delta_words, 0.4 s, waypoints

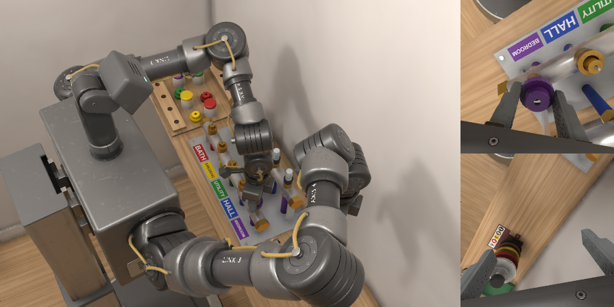R 206 1035 564, 0 100 0, 34 0 94, 110. L 57 1294 776, 0 100 0, 30 1 95, 41. Base. Camera 1422, -1 81 59, 100 1 0

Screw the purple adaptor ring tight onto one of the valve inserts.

R right 0 L left 1 up 6 near 1 close 10 B500500500
